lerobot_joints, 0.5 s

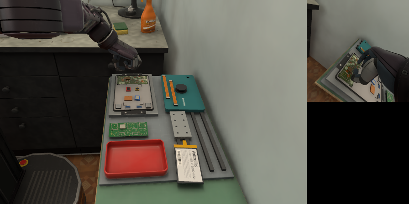R joints 100 22 -113 110 51 -68 97, 514 6 937, 3 0 -100, 100 7 3, 9, tips 14 24 90, 15 55 91, 5 36 62, -8 33 56, -18 33 50. Torso joints 651. Base. Camera 520 -646 1317, 10 78 -61, 99 -9 5
{"j1.pos": 100.3, "j2.pos": 22.2, "j3.pos": -113.0, "j4.pos": 110.0, "j5.pos": 51.0, "j6.pos": -68.2, "j7.pos": 96.9, "grip.pos": 11, "thumb_x.pos": 14.4, "thumb_y.pos": 23.6, "thumb_z.pos": 90.4, "index_x.pos": 15.0, "index_y.pos": 54.5, "index_z.pos": 91.3, "middle_x.pos": 5.3, "middle_y.pos": 36.4, "middle_z.pos": 62.4, "ring_x.pos": -8.4, "ring_y.pos": 33.5, "ring_z.pos": 55.8, "little_x.pos": -18.2, "little_y.pos": 32.8, "little_z.pos": 50.2, "t1.pos": 651.4, "forward.pos": 0.0, "left.pos": 0.0, "turn_left.pos": 0.0}

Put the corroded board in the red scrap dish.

{"j1.pos": 101.5, "j2.pos": 20.0, "j3.pos": -114.8, "j4.pos": 109.6, "j5.pos": 51.4, "j6.pos": -69.9, "j7.pos": 102.4, "grip.pos": 12, "thumb_x.pos": 14.5, "thumb_y.pos": 23.4, "thumb_z.pos": 90.5, "index_x.pos": 15.0, "index_y.pos": 54.6, "index_z.pos": 91.4, "middle_x.pos": 5.3, "middle_y.pos": 36.4, "middle_z.pos": 62.6, "ring_x.pos": -8.4, "ring_y.pos": 33.5, "ring_z.pos": 55.9, "little_x.pos": -18.0, "little_y.pos": 32.8, "little_z.pos": 50.3, "t1.pos": 652.8, "forward.pos": -0.2, "left.pos": 0.2, "turn_left.pos": 0.0}
